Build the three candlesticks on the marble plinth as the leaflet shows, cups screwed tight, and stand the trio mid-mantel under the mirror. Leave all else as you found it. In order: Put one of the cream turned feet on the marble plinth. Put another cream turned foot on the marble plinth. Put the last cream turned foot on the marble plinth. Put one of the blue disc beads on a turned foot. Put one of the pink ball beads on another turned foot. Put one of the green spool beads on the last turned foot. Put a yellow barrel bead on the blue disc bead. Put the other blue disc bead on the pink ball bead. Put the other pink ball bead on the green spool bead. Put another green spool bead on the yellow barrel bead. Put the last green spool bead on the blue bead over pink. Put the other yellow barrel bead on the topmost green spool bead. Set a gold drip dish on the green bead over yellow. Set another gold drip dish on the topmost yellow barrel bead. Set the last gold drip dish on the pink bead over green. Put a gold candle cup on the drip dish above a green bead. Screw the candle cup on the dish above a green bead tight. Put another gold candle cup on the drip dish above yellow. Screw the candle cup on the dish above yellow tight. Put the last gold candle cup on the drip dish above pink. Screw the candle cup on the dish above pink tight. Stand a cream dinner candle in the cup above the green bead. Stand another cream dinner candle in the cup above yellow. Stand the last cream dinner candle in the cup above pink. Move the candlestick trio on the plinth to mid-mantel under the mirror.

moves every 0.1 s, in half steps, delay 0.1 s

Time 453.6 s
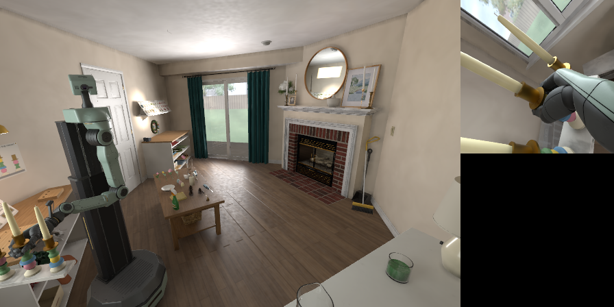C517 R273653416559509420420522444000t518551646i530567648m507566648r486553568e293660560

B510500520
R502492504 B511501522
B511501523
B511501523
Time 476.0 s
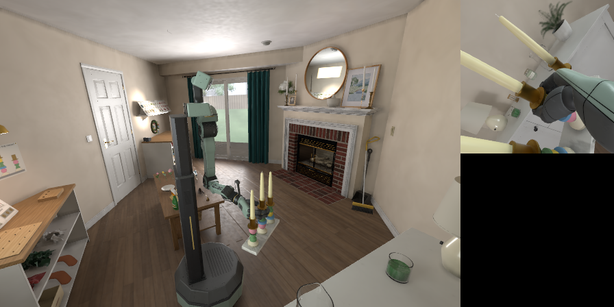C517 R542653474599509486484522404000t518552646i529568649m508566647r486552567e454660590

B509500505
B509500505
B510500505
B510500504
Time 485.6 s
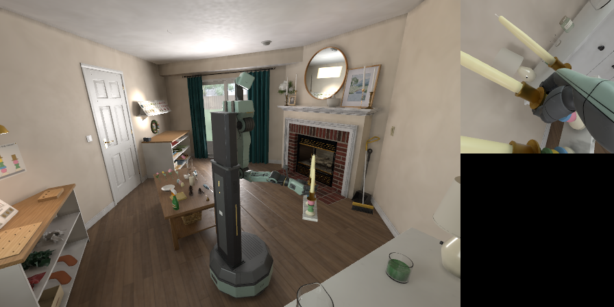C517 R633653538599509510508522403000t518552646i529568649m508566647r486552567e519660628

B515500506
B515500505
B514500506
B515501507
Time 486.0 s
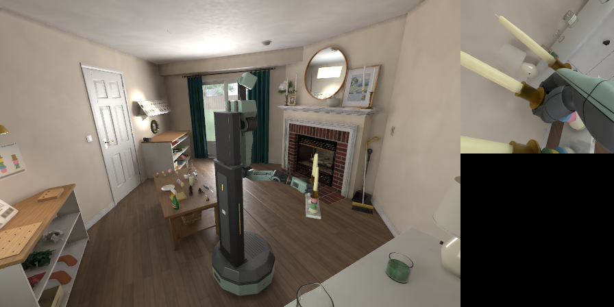C517 R640653544599509512510522403000t518552646i529568649m508566647r486552567e524660632

B515501507
B515500506
B515500506
B516501507
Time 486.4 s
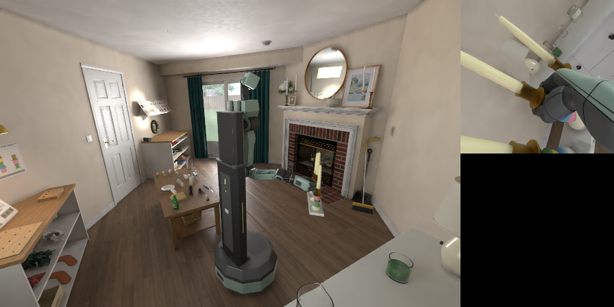C517 R646653551599509514512522403000t518552646i529568649m508566647r486552567e529660636

B516501507
B516500506
B516500506
B516500507
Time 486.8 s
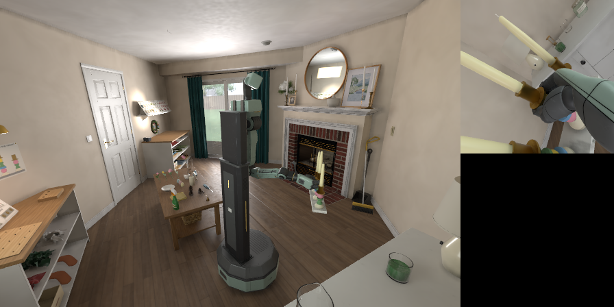C517 R654653558598509516514522404000t518552646i529568649m508566647r486552567e534660640

B516501508
B516501508
B516500506
B516500506
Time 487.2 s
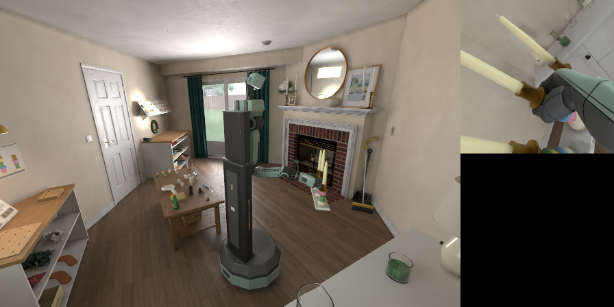C517 R661653566598509519517522404000t518552646i529568649m508566647r486552567e539660645

B517500508
B517501508
B517500507
B517500506
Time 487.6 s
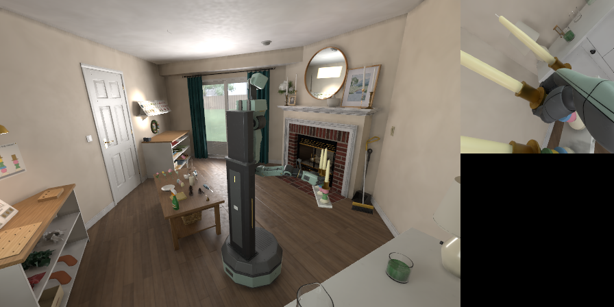C517 R668653573597509521519522404000t518552646i529568649m508566647r486552567e544660650

B517500507
B516501508
B517501508
B517500507
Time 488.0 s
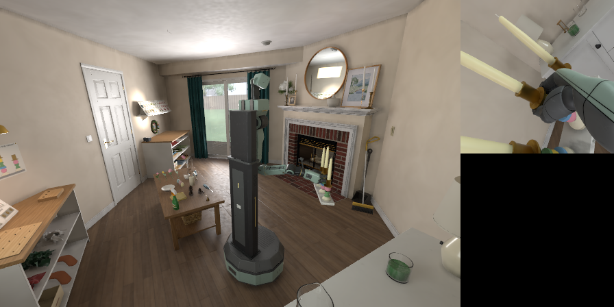C517 R675653581597509524521522405000t518552646i529568649m508566647r486552567e549660655

B517500506
B517500508
B518501508
B518500508
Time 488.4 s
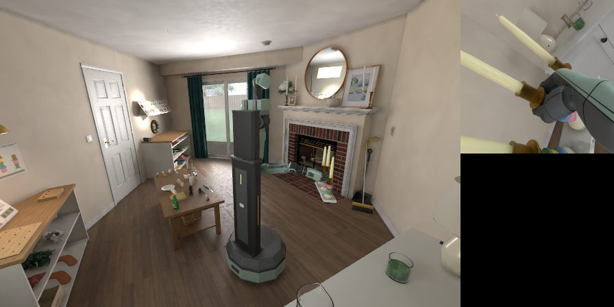C517 R681653589596509526523522405000t518552646i529568649m508566647r486552567e554660660

B517500507
B517500508
B518501508
B518500508
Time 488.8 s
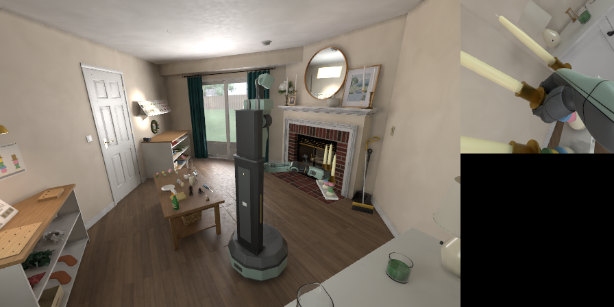C517 R688653598596509528526522406000t518552646i529568649m508566647r486552567e560660666

B518500507
B518500508
B517500508
B517500508
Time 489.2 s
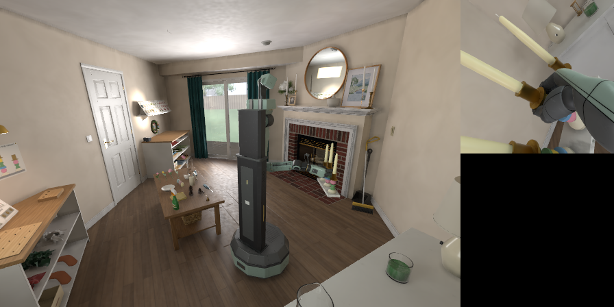C517 R695653607595509530528522407000t518552646i529568649m508566647r486552567e565660672

B518501509
B518501508
B518500506
B518500506
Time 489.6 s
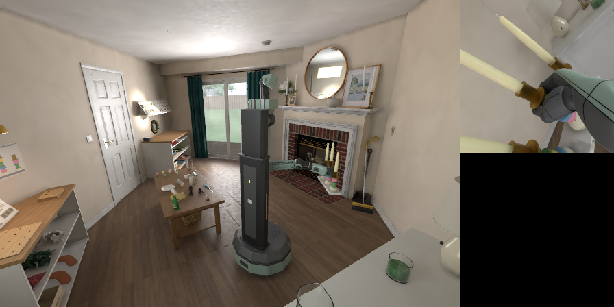C517 R702653616594509533530522407000t518552646i529568649m508566647r486552567e569660677

B518500509
B518501509
B518501508
B518500507
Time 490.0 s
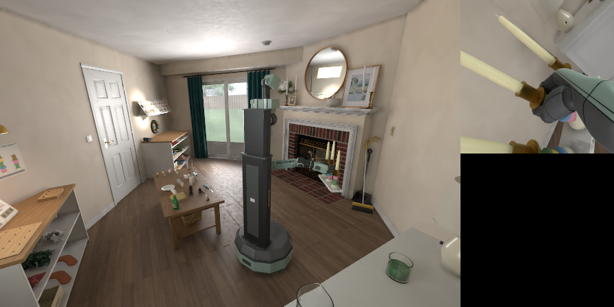C517 R708653626593509535533522408000t518552646i529568649m508566647r486552567e574660683

B518500507
B518500508
B518500508
B517500508
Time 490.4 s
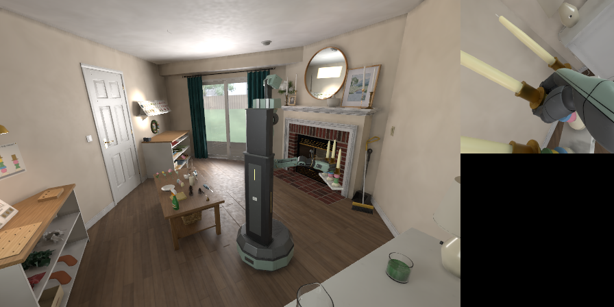C517 R714653635592509537535522409000t518552646i529568649m508566647r486552567e579660690

B517500508
B518500508
B518500508
B518501508
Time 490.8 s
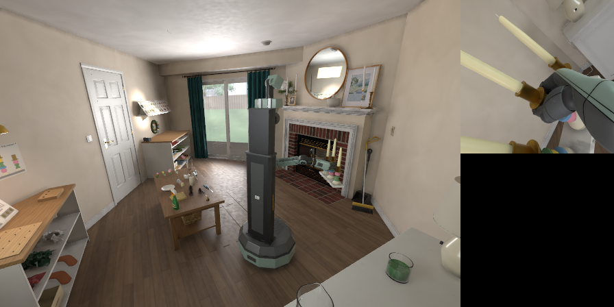C517 R719653644591509540537522410000t518552646i529568649m508566647r486552567e583660696

B518501508
B518500507
B517500507
B517500508
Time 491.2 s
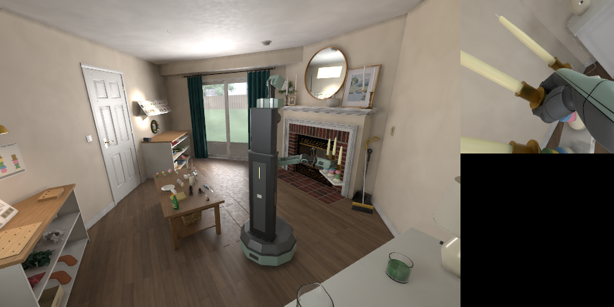C517 R725653654590509542539522411000t518552646i529568649m508566647r486552567e588660702

B517501508
B518501508
B518500507
B517500506
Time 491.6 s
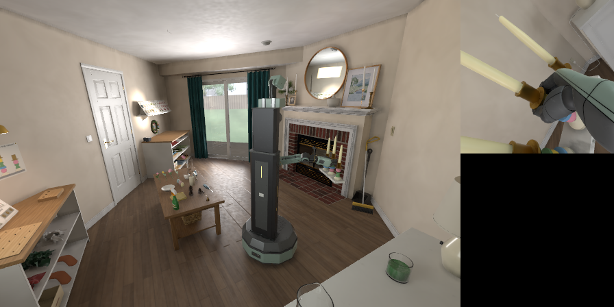C517 R730653664589509544542522412000t518552646i529568649m508566647r486552567e592660708

B517500508
B517501509
B517501508
B517500506
